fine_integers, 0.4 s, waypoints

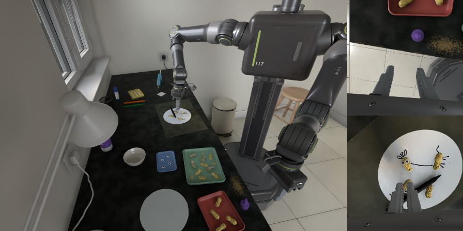R 209 -469 35, 13 -4 -99, 98 18 12, 6. L 638 54 103, 6 -3 -100, -76 -65 -2, 39. Camera 1056 -58 632, -73 -38 -57, -43 90 -5
20930,-46885,3523,19376,23067,775,595,63832,5369,10292,28410,-13203,1045,3875

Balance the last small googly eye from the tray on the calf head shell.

20978,-47539,2351,19025,22460,1249,712,63847,5362,10280,28413,-13199,1039,3875
